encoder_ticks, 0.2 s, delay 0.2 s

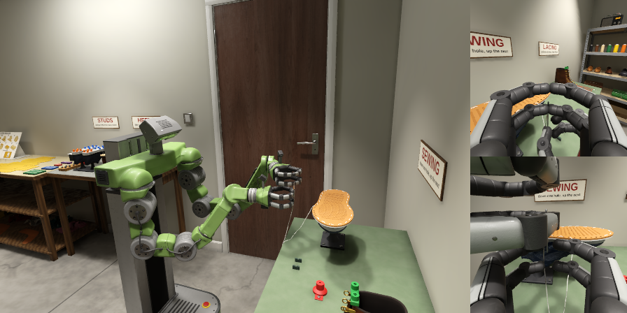R joints -28 -2 69 75 -7 -64 122, 665 15 1002, 99 14 0, 14 -99 0, 12, tips 18 -14 131, 18 14 131, -18 14 131, -18 -14 130. L joints 1 21 60 69 79 -84 89, 665 13 1076, 65 -76 1, -76 -65 0, 0, tips 19 7 130, 18 -5 130, -18 -6 131, -18 6 131. Torso joints 393. Base. Camera 890 -1037 1444, -40 89 -24, 92 40 -5
1729,2031,2838,2898,1963,1314,3438,12,18,-14,131,18,14,131,-18,14,131,-18,-14,130,2057,2290,2726,2828,2943,1095,3065,0,19,7,130,18,-5,130,-18,-6,131,-18,6,131,393,0,0,2048

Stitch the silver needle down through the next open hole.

1748,1927,2861,2990,1991,1308,3422,12,18,-14,131,18,14,131,-18,13,131,-18,-14,131,2058,2299,2721,2820,2944,1098,3061,0,19,4,129,18,0,127,-18,-1,128,-18,0,127,393,0,0,2048
